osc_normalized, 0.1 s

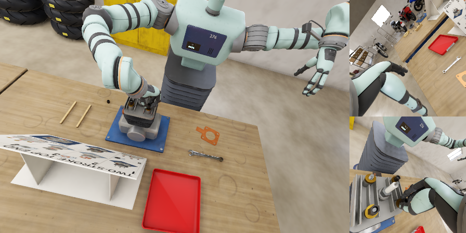R 515 -162 229, 1 0 -100, -63 77 0, 5, tips 13 30 104, 20 49 106, 5 47 105. L 392 329 397, 0 0 -100, -100 0 0, 81, tips 13 10 103, 18 -89 104, 3 -90 105. Base. Camera 868 -106 665, -60 8 -79, -14 97 20

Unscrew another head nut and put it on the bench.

[0.001, -0.003, 0.001, 0.009, 0.008, 0.331, 1.00, 0.000, 0.000, 0.000, 0.000, 0.000, 0.000, 0.000, 0.000, 0.000, 0.000, 0.002, -0.001, 0.000, 0.000, 0.000, -1.00, 0.000, 0.000, 0.000, 0.000, 0.000, 0.000, 0.000, 0.000, 0.000, 0.000, 0.000, 0.000]
